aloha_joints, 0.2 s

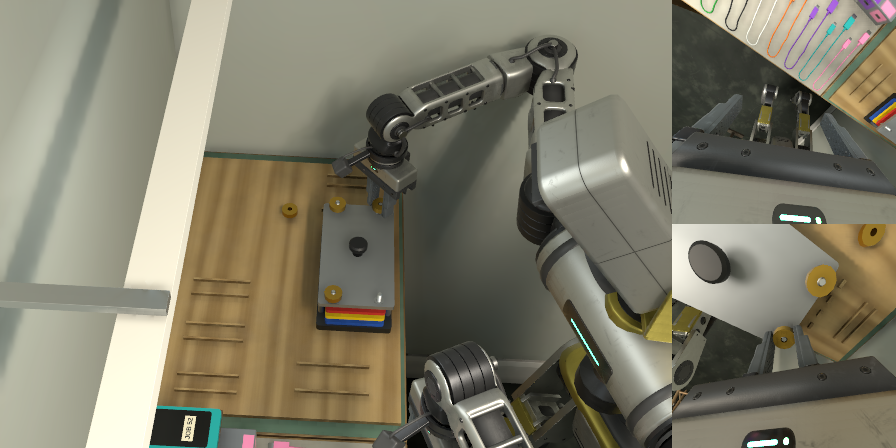R joints 82 120 -86 128 -89 86 166, 207 -470 922, 0 0 -100, 38 -93 0, 27. L joints 109 30 -82 111 -67 100 -96, 347 75 1076, 0 0 -100, 0 -100 0, 110. Torso joints 381. Base. Camera 655 486 2103, -23 -60 -76, -95 31 4
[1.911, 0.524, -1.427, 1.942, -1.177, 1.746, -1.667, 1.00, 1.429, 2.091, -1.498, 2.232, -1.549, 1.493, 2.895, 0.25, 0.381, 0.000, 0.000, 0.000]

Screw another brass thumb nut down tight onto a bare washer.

[1.911, 0.524, -1.427, 1.943, -1.177, 1.746, -1.667, 1.00, 1.429, 2.092, -1.498, 2.233, -1.548, 1.493, 2.892, 0.35, 0.381, 0.000, 0.000, 0.000]
